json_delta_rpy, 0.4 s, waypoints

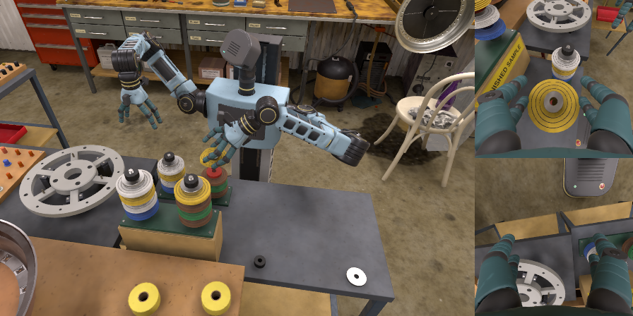R 329 -315 985, 0 0 -100, 0 100 0, 112, tips 19 -66 131, 19 66 131, -19 66 131, -19 -66 131. L 425 -12 990, 29 -71 -65, -92 -38 0, 78, tips 19 47 131, 19 -47 131, -19 -48 131, -19 48 131. Base. Camera 1088 273 1610, -71 -21 -67, -29 96 1

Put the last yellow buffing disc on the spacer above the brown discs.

{"right": {"position": {"x": 0.1, "y": 0.0, "z": -0.1}}, "left": {"position": {"x": -1.9, "y": -2.9, "z": -10.6}, "thumb": {"thumb_x": 0.0, "thumb_y": 0.2, "thumb_z": 0.0}, "index": {"index_x": 0.0, "index_y": 0.2, "index_z": -0.4}, "middle": {"middle_x": 0.0, "middle_y": 12.0, "middle_z": 0.0}, "ring": {"ring_x": 0.0, "ring_y": -12.1, "ring_z": 0.0}}}
